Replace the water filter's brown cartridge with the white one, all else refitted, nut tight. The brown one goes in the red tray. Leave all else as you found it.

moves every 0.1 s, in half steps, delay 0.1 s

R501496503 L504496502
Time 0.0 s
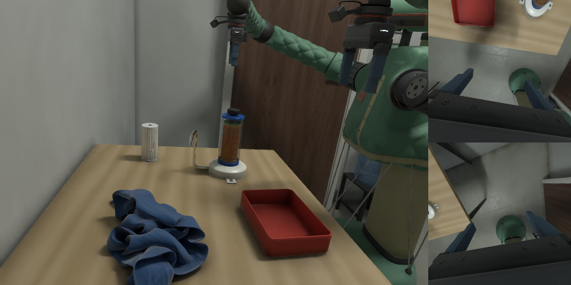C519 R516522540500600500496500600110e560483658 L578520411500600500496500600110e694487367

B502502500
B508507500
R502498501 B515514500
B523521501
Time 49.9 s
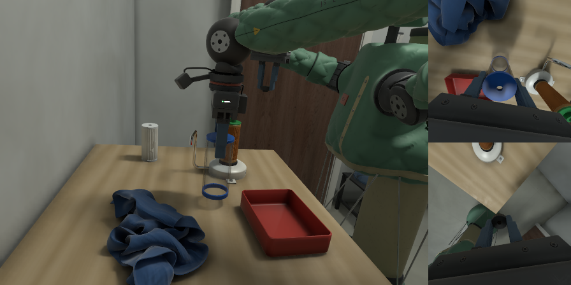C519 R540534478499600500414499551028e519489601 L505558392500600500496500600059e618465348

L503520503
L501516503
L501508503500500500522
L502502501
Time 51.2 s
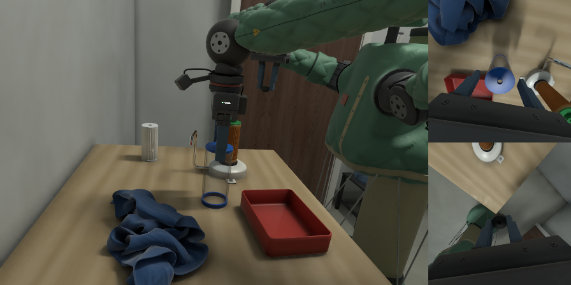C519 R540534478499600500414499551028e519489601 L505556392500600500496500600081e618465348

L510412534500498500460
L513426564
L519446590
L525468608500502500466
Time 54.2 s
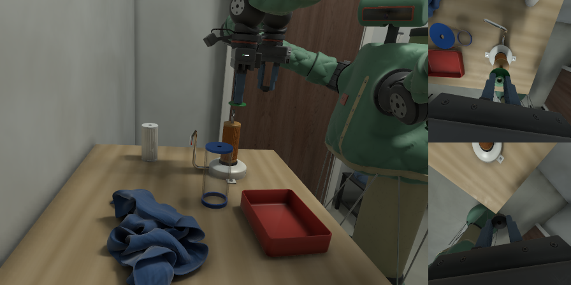C519 R541534478499600500414499551028e519489601 L516537433500600500496500600019e616445362

L592496466
L591514468
L579546472
L566574477
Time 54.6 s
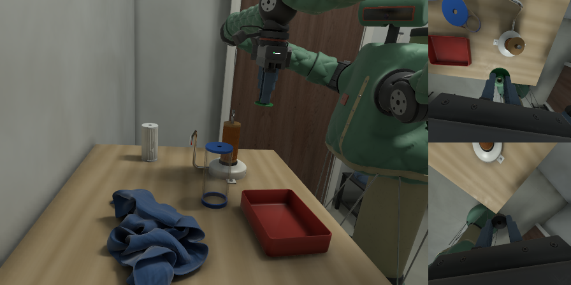C519 R541534478499600500414499551028e519489601 L536537425499600500496500600019e635456349

L545596484
L532604490
L522610494
L516612498
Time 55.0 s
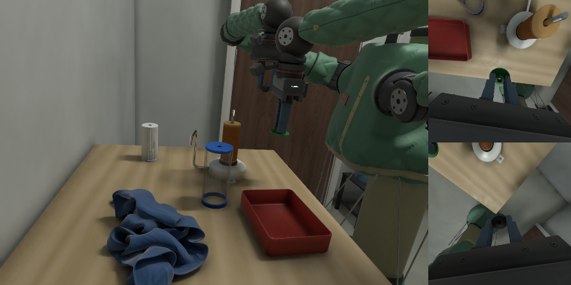C519 R540534478499600500414499551028e519489601 L543554422500600500496500600019e637463345

L509598499
L506580500
L504558502
L504532502
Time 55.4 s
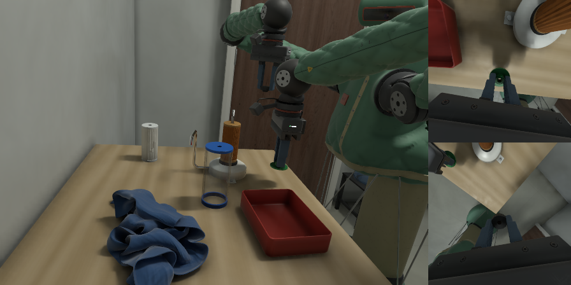C519 R540534478499600500414499551028e519489601 L546576421500600500496500600019e630469343

L502514501
hold
hold
hold
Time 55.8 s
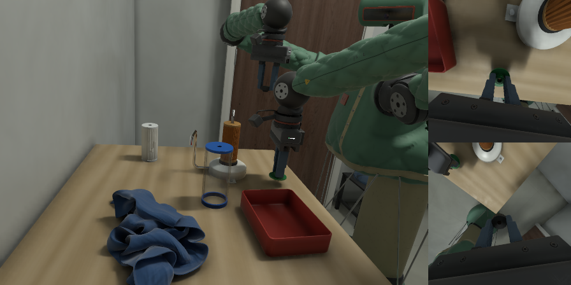C519 R541534478499600500414499551028e519489601 L546581421500600500496500600019e628470343

hold
hold
L501496503
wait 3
L502504501
L502510501
L502518501
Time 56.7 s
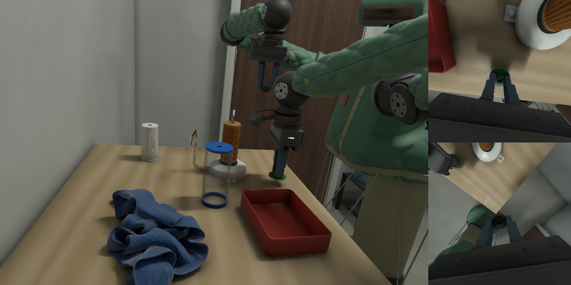C519 R541534478499600500414499551028e519489601 L546581421500600500496500600019e627470343

L501522503
L501518503
L502510501500500500517
hold
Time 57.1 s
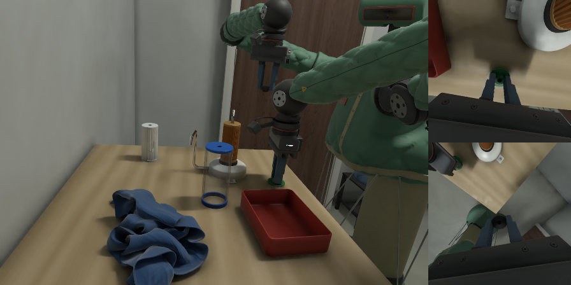C519 R540534478499600500414499551028e519489601 L545586421500600500496500600019e624471343

hold
hold
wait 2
L501486503
L501470503
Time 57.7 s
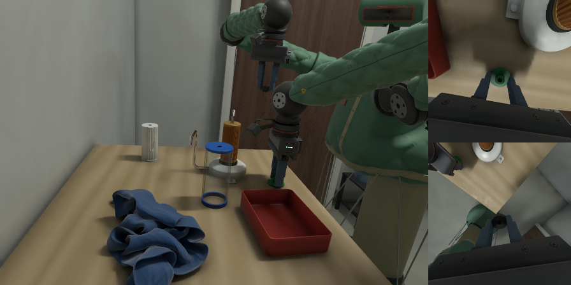C519 R541534478499600500414499551028e519489601 L545586421500600500496500600036e625471343

L501446503
L501424503500500500528
L498402504
L496386505
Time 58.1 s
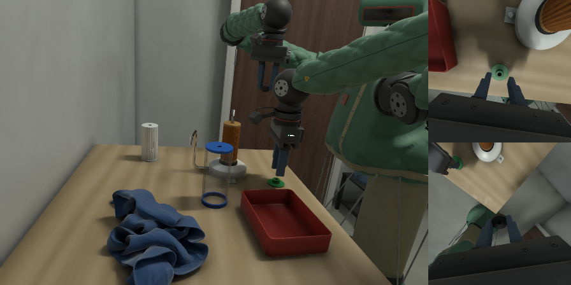C519 R541534478499600500414499551028e519489601 L545575421500600500496500600046e631468343

L489380506
L481382509
L467388517
L452400521
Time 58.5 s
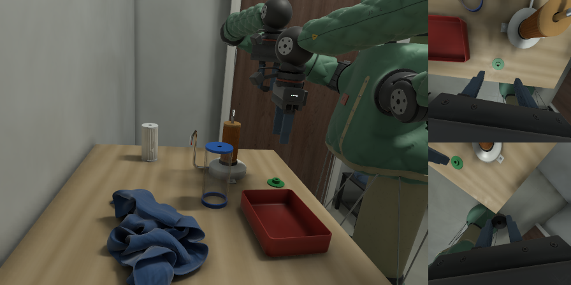C519 R541534478499600500414499551028e519489601 L542551423500600500496500600064e636459347

L437426526
L424454532
L414482536
L409500538
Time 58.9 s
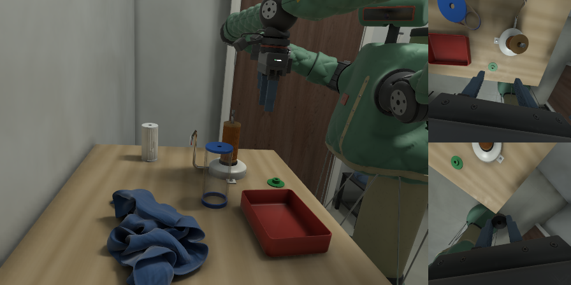C519 R541534478499600500414499551028e519489601 L530538427500600500496500600064e628450354

L424514532
R504496502498500499500 L450526523
Re499504497 L476546512
R504496502 L494564504
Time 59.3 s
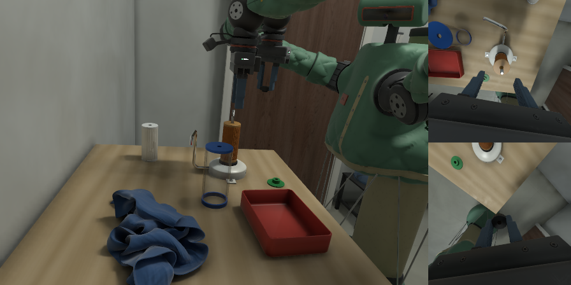C519 R540534478500600500414500551028e519489601 L514542434500600500496500600064e610446364

L502574501
L502572501
L503554503
L503532503
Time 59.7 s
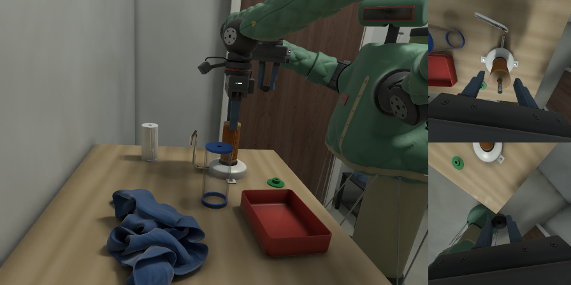C519 R541534478500600500414500551028e519489601 L513555434500600500496500600064e606448364

L504512502
hold
L502496501
L502498501500500500460
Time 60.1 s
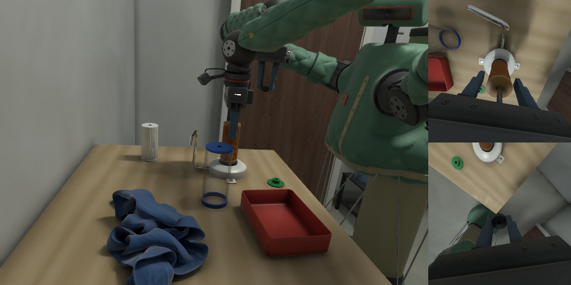C519 R541534478500600500414500551028e519489601 L514560434500600500496500600064e604449364

L501498503500500500460
L501496503500500500460
L501496503500500500460
L502496501500500500490
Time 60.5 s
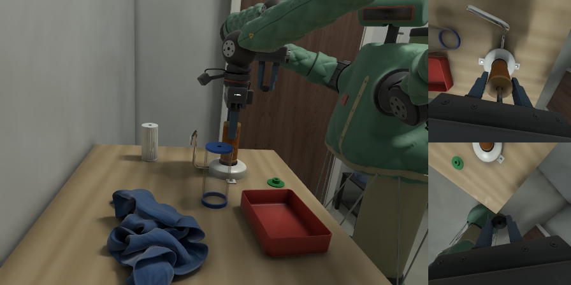C519 R540534478500600500414500551028e519489601 L513560434500600500496500600045e604450364

L502496501500500500490
L502496501500500500490
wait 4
L502484501
L502470501
L502444501
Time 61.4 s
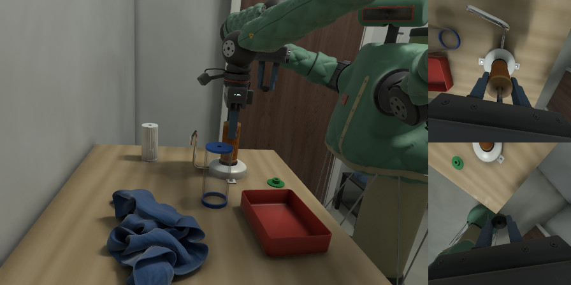C519 R540534478500600500414500551028e519489601 L513560434500600500496500600045e604450364

L503418503
L503392503497498501500
L501378503
L501370503
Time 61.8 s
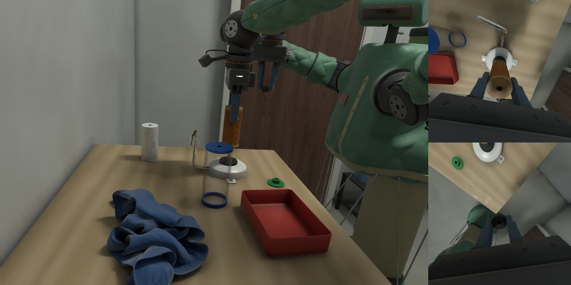C519 R540534478500600500414500551028e519489601 L513544434500600500495500600045e612445364

L502374501
L504400500
L506424492
L515448469
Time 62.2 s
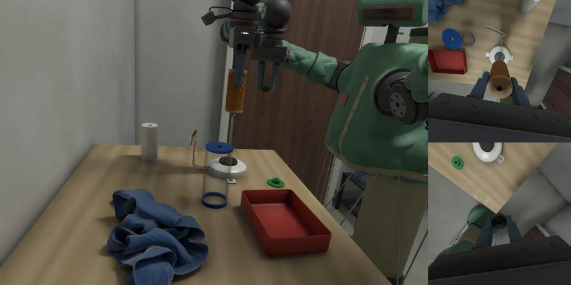C519 R541534478500600500414500551028e519489601 L514524434500600500495500600045e617441365

L523468444
L533480419
L540486402
L546490393
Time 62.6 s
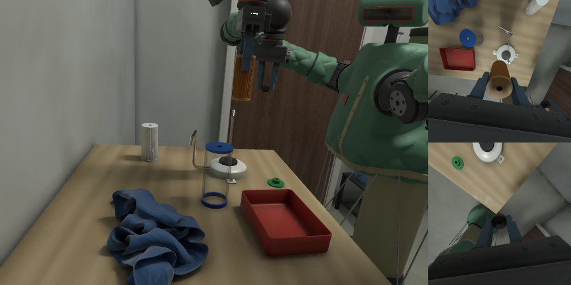C519 R541534478500600500414500551028e519489601 L519516420500600500495500600045e630448356

L546494393
L544500393
L543510395
L542526398
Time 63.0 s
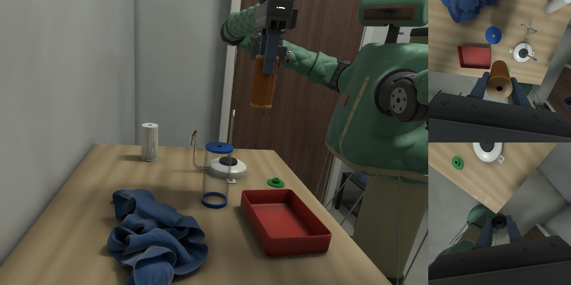C519 R541534478500600500414500551028e519489602 L527516398499600500496500600045e645463344

L539544406
L535564419e529614449
L530582432e521620455
L522600451e511620461
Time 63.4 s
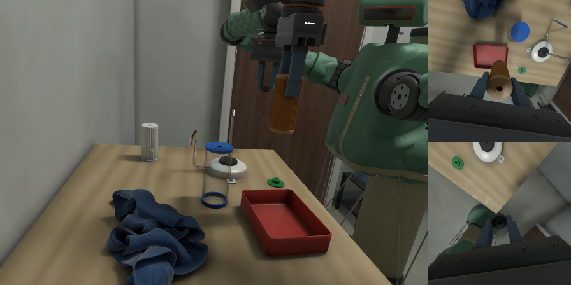C519 R541534478500600500414500551028e519489602 L535527379500600500496500600045e653487333

L516604466e505606472
L512598481e502590479
L509578493e498562488
L507556499e496536494
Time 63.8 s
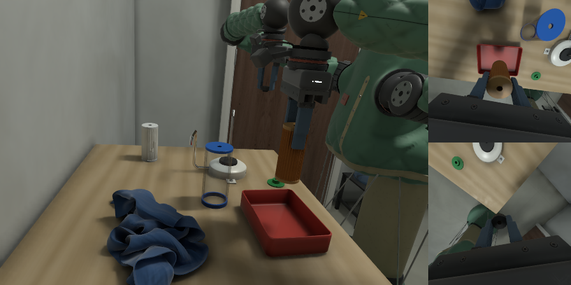C519 R540534478500600500414500551028e519489602 L537545373500600500496500600045e655504329

L504536500e497518497
L504514500
hold
hold
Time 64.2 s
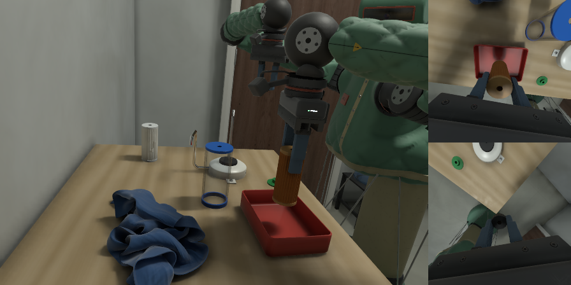C519 R541534478500600500414500551028e519489602 L537555372500600500495500600045e656508328

hold
L504504502
L504516502
L504532502
L504542500
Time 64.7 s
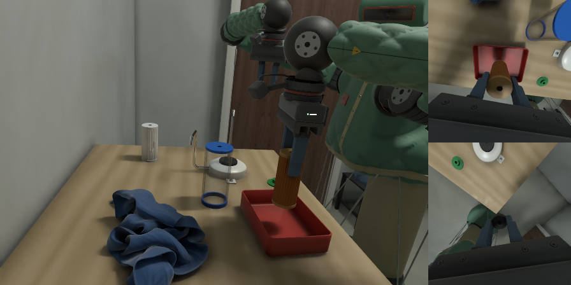C519 R541534478500600500414500551028e519489602 L537557372500600500495500600045e656508328

L504544502
L504538502
L504524502
L504520502500500500519
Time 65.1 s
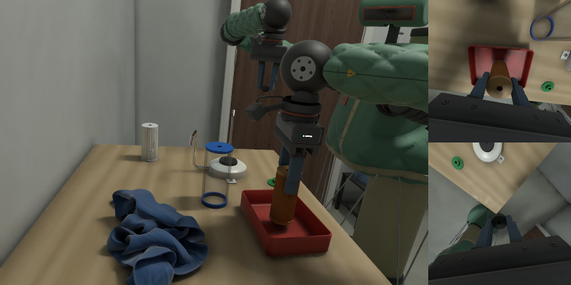C519 R540534478500600500414500551028e519489602 L537566372500600500495500600045e656508328

L504510502
hold
hold
hold
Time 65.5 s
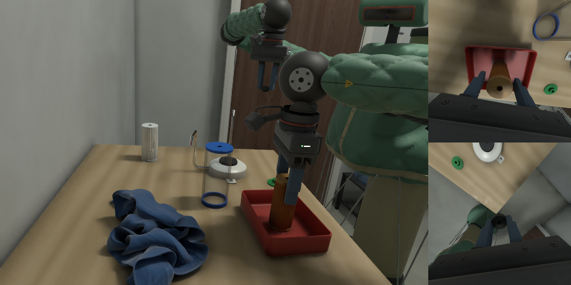C519 R541534478500600500414500551028e519489602 L537569372500600500495500600064e656508328

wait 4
L506496500
hold
L504496502
hold
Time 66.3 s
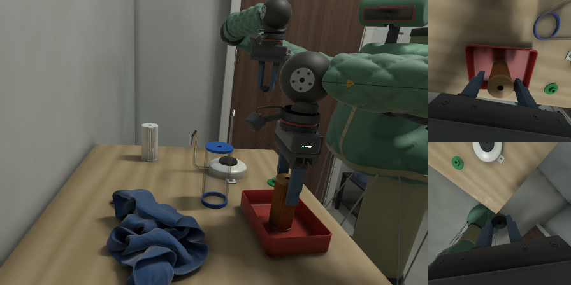C519 R541534478500600500414500551028e519489602 L538569372500600500495500600064e656507328

L502494501
L504484502
L504472502
L504448502
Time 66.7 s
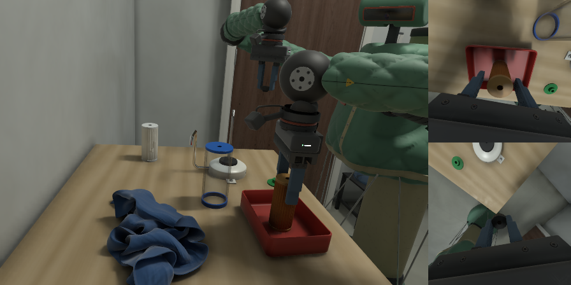C519 R540534478500600500414500551028e519489602 L538568372500600500495500600064e656508328

L503432503500502500503
L499438508e481508499
L491454511500500500500e477478504
L487462516e475450509
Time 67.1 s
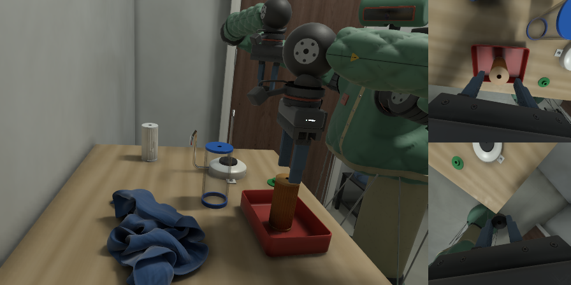C519 R541534478500600500414500551028e519489602 L537556373500600500496500600067e654506328

L485466520e473438513
L475466529e464400524
L462472541e448386533
L452474549e435390538
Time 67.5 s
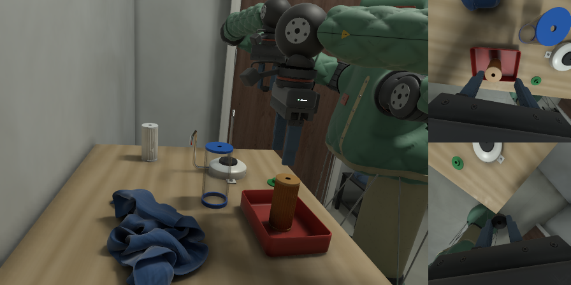C519 R541534478500600500414500551028e519489602 L532550377500600500496500600067e648489333

L442480556
L432484565
L425490573
L419494581
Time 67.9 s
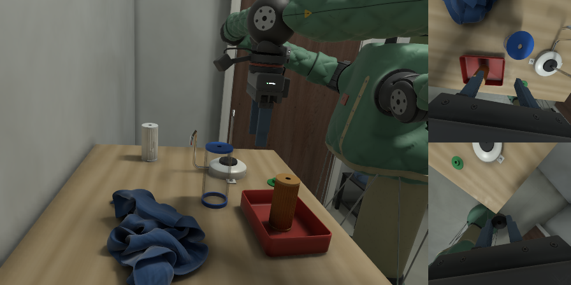C519 R540534478500600500414500551028e519489602 L521547387501600500496500600067e636474339

L417496581
L417496581
L417496581
L418494579
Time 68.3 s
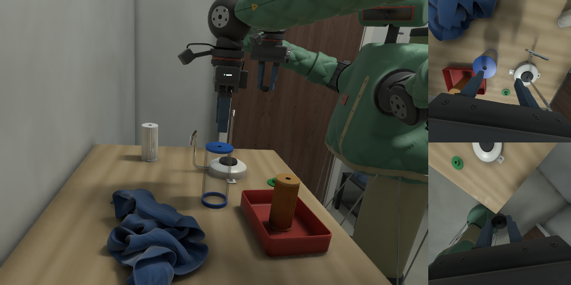C519 R540534478500600500414500551028e519489602 L501546406501600500496500600067e609457356

L415494580
L415496582e391502561
L417498581e393522551
L419500577e396534548
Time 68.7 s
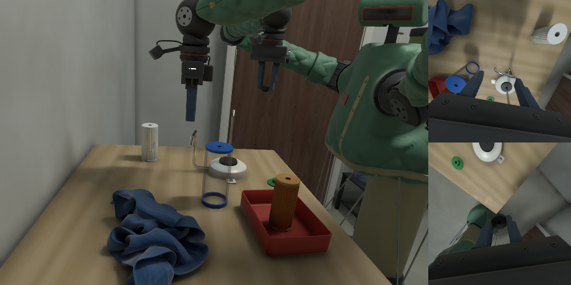C519 R540534478500600500414500551028e519489601 L483546423501600500496500600067e589455368

L416502578e397526561
L415508580e395538561
L427516572e406548550
L441530560e418548546
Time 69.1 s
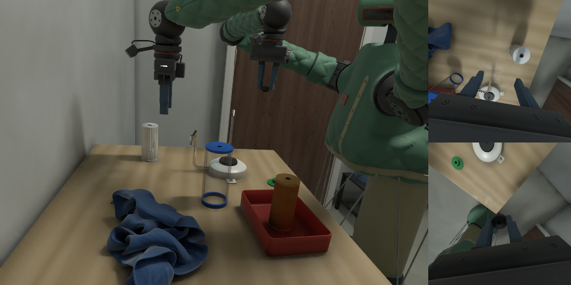C519 R540534478500600500414500551028e519489601 L465548439501600500496500600067e570461379

L460534540e439536538
L481526520
L495516507
L502510501
